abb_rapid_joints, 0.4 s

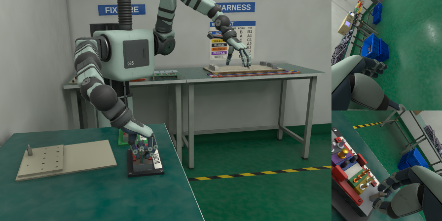R joints 88 31 32 18 -17 -70 -76, 642 -365 57, 0 -1 -100, 50 86 -1, 14, tips 12 26 104, 20 53 105, 5 53 105, -8 34 55. L joints 157 -15 -38 121 -40 -6 -5, 482 288 236, 0 0 -100, -100 0 0, 81, tips 13 10 103, 18 -89 104, 3 -89 105, -11 -90 102. Torso joints 687. Base. Camera 1299 -837 416, -73 63 -27, 66 75 -3
T_ROB_R: MoveAbsJ [88.5,30.7,31.6,18.4,-16.7,-69.7,-75.7], vmax, fine, tool0;
T_ROB_R: g_MoveTo 14.4;
T_ROB_R: Set_thumb [12.2,26.0,104.4];
T_ROB_R: Set_index [20.4,53.0,105.5];
T_ROB_R: Set_middle [5.0,53.1,104.9];
T_ROB_R: Set_ring [-8.1,33.6,55.2];
T_ROB_L: MoveAbsJ [157.1,-14.6,-38.4,120.7,-39.9,-6.3,-5.2], vmax, fine, tool0;
T_ROB_L: g_MoveTo 80.6;
T_ROB_L: Set_thumb [12.6,10.3,103.3];
T_ROB_L: Set_index [17.7,-89.0,104.3];
T_ROB_L: Set_middle [3.4,-89.5,105.3];
T_ROB_L: Set_ring [-10.5,-90.1,102.1];
Set_torso [686.6];
Set_base [0.0,0.0,0.0];

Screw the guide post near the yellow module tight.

T_ROB_R: MoveAbsJ [87.7,30.3,34.7,16.8,-11.4,-71.7,-81.3], vmax, fine, tool0;
T_ROB_R: g_MoveTo 4.6;
T_ROB_R: Set_thumb [12.2,31.0,104.4];
T_ROB_R: Set_index [20.4,47.0,105.5];
T_ROB_R: Set_middle [5.0,49.1,104.9];
T_ROB_R: Set_ring [-8.2,34.2,55.3];
Set_base [0.0,-0.1,0.0];
